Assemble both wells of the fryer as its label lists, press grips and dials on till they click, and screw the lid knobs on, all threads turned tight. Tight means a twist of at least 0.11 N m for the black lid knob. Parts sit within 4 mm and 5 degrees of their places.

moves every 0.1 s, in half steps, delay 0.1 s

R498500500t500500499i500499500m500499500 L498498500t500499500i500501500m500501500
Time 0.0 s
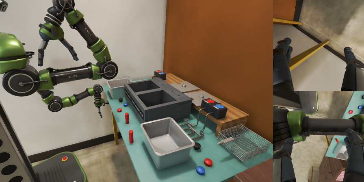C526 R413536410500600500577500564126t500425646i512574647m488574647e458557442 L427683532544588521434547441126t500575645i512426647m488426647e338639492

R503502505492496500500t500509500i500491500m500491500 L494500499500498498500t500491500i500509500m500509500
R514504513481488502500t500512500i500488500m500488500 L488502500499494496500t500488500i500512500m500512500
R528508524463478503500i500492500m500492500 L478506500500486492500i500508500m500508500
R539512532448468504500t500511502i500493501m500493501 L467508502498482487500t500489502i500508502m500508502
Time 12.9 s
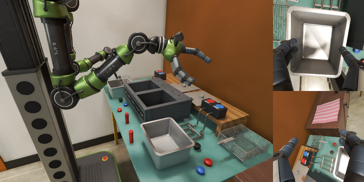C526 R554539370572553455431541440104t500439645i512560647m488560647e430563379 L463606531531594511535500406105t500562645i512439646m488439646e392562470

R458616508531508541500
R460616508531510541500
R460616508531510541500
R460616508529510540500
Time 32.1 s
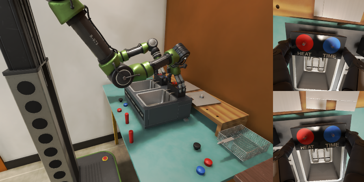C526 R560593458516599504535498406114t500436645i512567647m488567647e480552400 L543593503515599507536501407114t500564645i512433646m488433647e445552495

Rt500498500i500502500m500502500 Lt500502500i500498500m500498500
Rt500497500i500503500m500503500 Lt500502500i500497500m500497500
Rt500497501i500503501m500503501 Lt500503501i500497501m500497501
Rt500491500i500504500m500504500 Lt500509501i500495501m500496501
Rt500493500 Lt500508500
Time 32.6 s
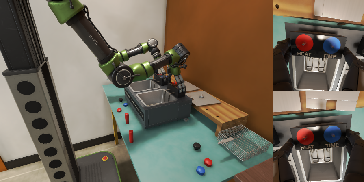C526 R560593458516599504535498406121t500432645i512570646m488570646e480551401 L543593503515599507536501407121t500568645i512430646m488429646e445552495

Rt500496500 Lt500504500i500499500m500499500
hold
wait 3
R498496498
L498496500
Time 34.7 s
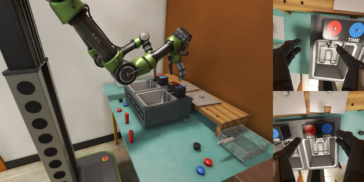C526 R560574458516599504535498406085t500448646i512549647m488550647e484549403 L526584518514598512534506406086t500553646i512451647m488449647e436556498

Rt500504500i500496500m500495500 L404546583509504504500t500488500i500512500m500512500
Rt500503500i500497500 L404546583509502504500t500488500i500512500m500512500
Rt500513498i500488499m500488499 L404546583509498504500t500488500i500512500m500512500
Rt500505500i500496500m500496500 L404546583509494504500t500488500i500512500m500512500
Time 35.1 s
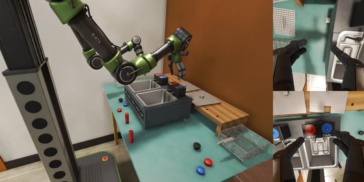C526 R560574458516599504535498406070t500455646i512543647m488543647e484549403 L510592533513598516532511406057t500538646i512465647m488463647e425559498

Rt500498500i500502500m500501500 L405546581509492504500t500488500i500512500m500512500
L405544581509492504500t500489500i500505500m500511500
L407542580510496502500t500494500i500505500m500505500
L410540572507502504500t500499500i500502500m500501500
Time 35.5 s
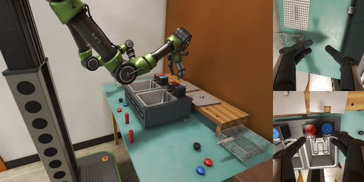C526 R560574458516599504535498406065t500458646i512540647m488540647e484549403 L493600548511597521535516408029t500524646i512478647m488477647e417561497

L427532559508510502500t500492497i500508498m500506498
L447524543506516503500t500498500i500502500m500502500
L469514522t500494498i500504499m500505499
Lt500502501i500498501m500499501
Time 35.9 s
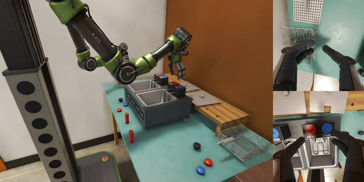C526 R560574458516599504535498406067t500457646i512542647m488542647e484549403 L480606559511596525531521407018t500518644i512483646m488482646e413562497

hold
Lt500503501
hold
hold
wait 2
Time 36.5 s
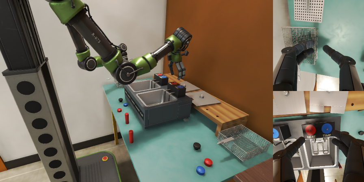C526 R560574458516599504535498406067t500457646i512542647m488542647e484549403 L479607561511596525528521407021t500520645i512481647m488481647e412562497

R499500496
hold
hold
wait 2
B506503500
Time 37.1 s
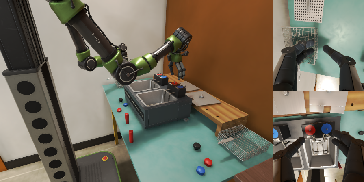C526 R560574457516599504535498406067t500457646i512542647m488542647e484549402 L479607561511596525528521407021t500520645i512481647m488481647e413562497

B517508500
B529513501
R507504507500500502500 B539517501
B546521502
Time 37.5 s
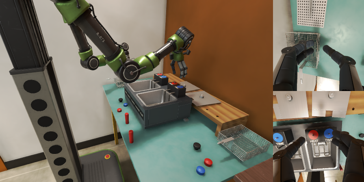C526 R565573463517599504535498406067t500457646i512542647m488542647e489549407 L484606566511596526529522407021t500520645i512481647m488481647e417562502

B550523502
B549523502
B545521501
B538517501
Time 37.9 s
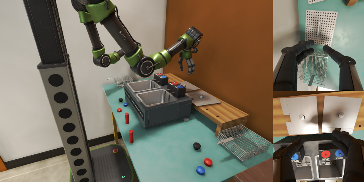C526 R581574479515599504536498407067t500457646i512542647m488542647e506548423 L499608582510596525529521407021t500520645i512481647m488481647e433562518

B529513501
B518508500
hold
hold
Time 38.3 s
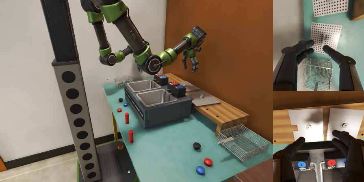C526 R591574490515599504536498407067t500457646i512542647m488542647e515549434 L509608592510596525529521407021t500520645i512481647m488481647e442562528

hold
hold
hold
hold
